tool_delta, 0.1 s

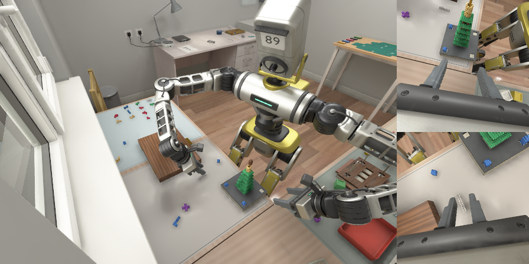R 11 684 535, 56 81 15, 27 -1 -96, 25. L 288 603 357, -40 71 58, 82 0 57, 60. Base. Camera 759, 0 66 75, 100 0 0

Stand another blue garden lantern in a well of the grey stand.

R471466479491492515500 L500500500500500500500 B500500500
